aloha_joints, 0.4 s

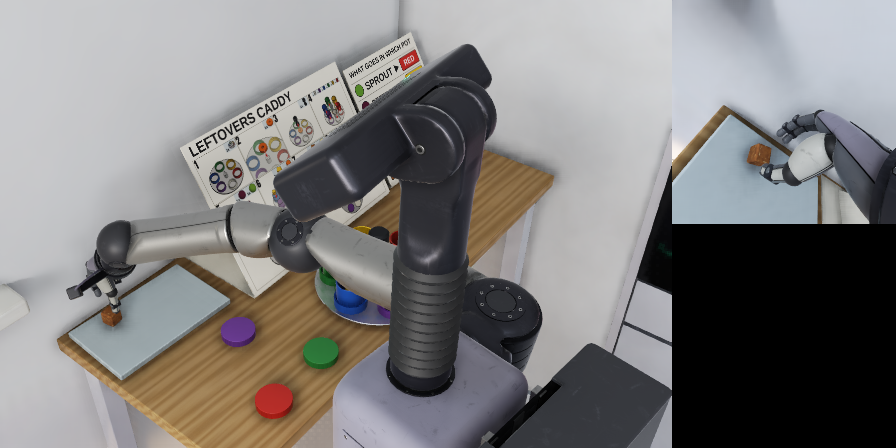R joints 96 -7 51 36 -85 -48 59, 691 41 62, 0 0 -100, 99 -12 0, 42, tips 12 12 104, 20 67 105, 5 66 105, -8 34 55. Torso joints 746. Base. Camera -259 413 950, 57 -55 -61, -69 -72 0
[1.675, -0.119, 0.882, 0.630, -1.488, -0.843, 1.022, 0.52, 0.012, 0.012, 0.104, 0.020, 0.067, 0.105, 0.005, 0.066, 0.105, -0.008, 0.034, 0.055, 0.746, 0.000, 0.000, 0.000]

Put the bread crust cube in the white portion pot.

[1.670, -0.117, 0.877, 0.634, -1.492, -0.836, 1.029, 0.50, 0.012, 0.014, 0.104, 0.020, 0.065, 0.105, 0.005, 0.065, 0.105, -0.008, 0.034, 0.055, 0.746, 0.000, 0.000, 0.000]
